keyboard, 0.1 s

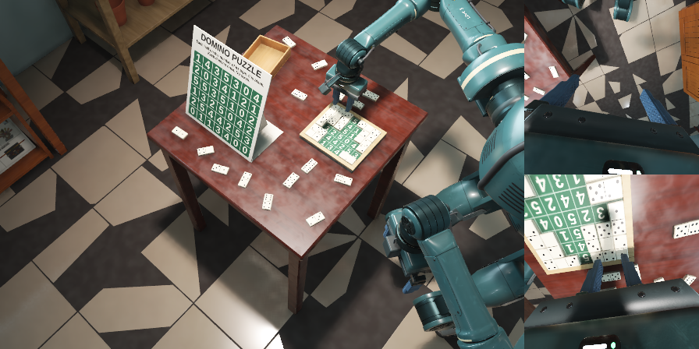R 193 1105 881, 1 100 1, -78 0 62, 34. L 239 919 325, 0 100 0, 18 0 -98, 110. Base. Camera 1879, -4 86 50, 100 4 0

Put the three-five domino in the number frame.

R> d2 f3 w19 q1
